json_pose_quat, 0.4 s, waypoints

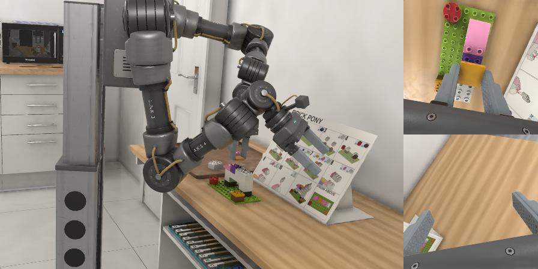R 502 -346 252, 75 -22 -63, -42 -89 -19, 110. L 380 88 125, 0 0 -100, 93 38 0, 31. Base. Camera 112 -1443 566, 9 97 -24, 99 -7 7
{"right": {"position": [0.502, -0.346, 0.252], "rotation": [0.010, 0.869, -0.239, 0.432], "gripper": 0.110}, "left": {"position": [0.380, 0.088, 0.125], "rotation": [0.001, 0.559, 0.829, 0.001], "gripper": 0.031}, "base": [0.000, 0.000, 0.000]}

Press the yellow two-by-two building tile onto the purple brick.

{"left": {"position": [0.380, 0.088, 0.117], "rotation": [0.001, 0.555, 0.832, 0.001], "gripper": 0.000}}
